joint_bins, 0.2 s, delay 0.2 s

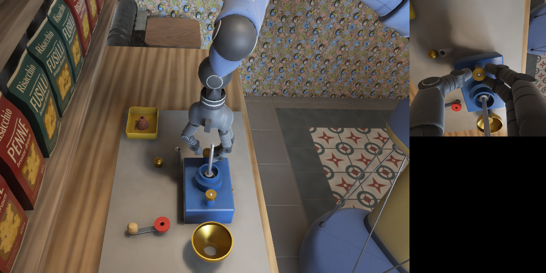R joints 119 35 -123 104 -70 19 7, 774 -223 132, 0 0 -100, -85 52 0, 23, tips 0 -23 175, 15 23 177, -15 21 178. Torso joints 591. Camera 1050 344 843, -29 -63 -72, -93 36 7

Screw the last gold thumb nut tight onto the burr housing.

134 124 119 128 136 132 54 44 128 127 128 128 128 128 128 129 128 127
